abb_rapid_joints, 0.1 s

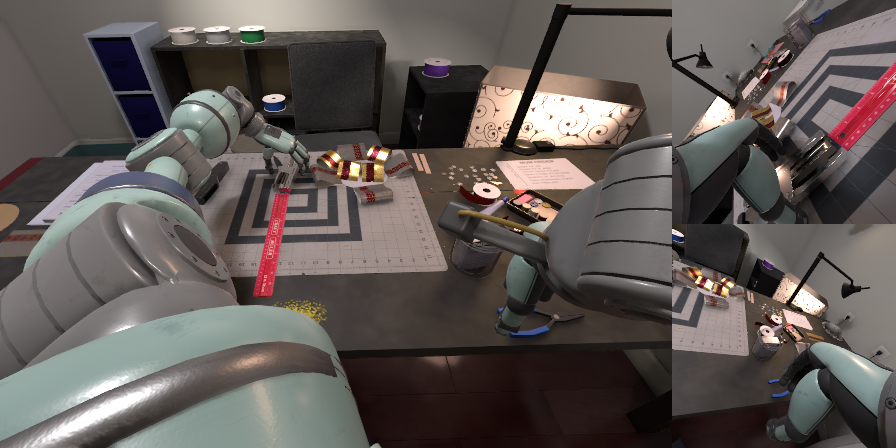R joints 98 4 -82 123 -116 98 -83, 359 113 204, -1 0 -100, 94 34 0, 46, tips 15 16 124, 21 78 126, 4 77 126, -12 78 122. L joints 26 71 -6 35 105 -81 -100, 416 748 25, 17 11 -98, -73 68 -5, 75, tips 16 -1 125, 21 -91 125, 4 -90 125, -13 -90 122. Torso joints 290. Camera 96 68 492, 43 60 -67, 81 -59 -1
T_ROB_R: MoveAbsJ [98.4,4.3,-82.4,123.4,-115.7,98.0,-83.3], vmax, fine, tool0;
T_ROB_R: g_MoveTo 46.4;
T_ROB_R: Set_thumb [15.3,16.2,124.3];
T_ROB_R: Set_index [20.7,77.7,125.8];
T_ROB_R: Set_middle [4.3,77.4,125.7];
T_ROB_R: Set_ring [-12.4,78.3,121.7];
T_ROB_L: MoveAbsJ [26.4,71.3,-6.2,35.3,104.7,-80.6,-100.0], vmax, fine, tool0;
T_ROB_L: g_MoveTo 74.8;
T_ROB_L: Set_thumb [15.6,-0.5,124.6];
T_ROB_L: Set_index [20.7,-90.6,125.2];
T_ROB_L: Set_middle [3.6,-89.9,125.2];
T_ROB_L: Set_ring [-12.6,-90.4,122.1];
Set_torso [290.2];

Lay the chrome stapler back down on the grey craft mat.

T_ROB_R: g_MoveTo 46.3;
T_ROB_R: Set_thumb [15.3,15.8,124.5];
T_ROB_R: Set_index [20.7,77.6,125.8];
T_ROB_R: Set_middle [4.1,78.1,125.9];
T_ROB_R: Set_ring [-12.4,78.1,121.7];
T_ROB_L: MoveAbsJ [23.6,74.0,-4.1,39.4,106.3,-81.3,-96.6], vmax, fine, tool0;
T_ROB_L: g_MoveTo 72.5;
T_ROB_L: Set_thumb [15.7,-2.3,124.6];
T_ROB_L: Set_index [20.6,-90.6,125.2];
T_ROB_L: Set_middle [3.7,-89.3,125.2];
T_ROB_L: Set_ring [-12.5,-89.8,122.1];
